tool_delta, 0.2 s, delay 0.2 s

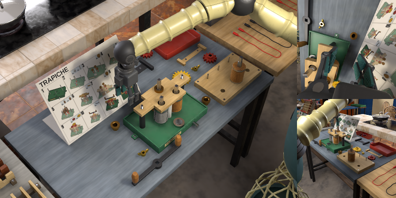R -87 1237 1104, -1 100 0, -70 -1 71, 61. Base. Camera 1407, 0 75 66, 100 0 0

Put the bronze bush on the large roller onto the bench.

R412469478501499500500
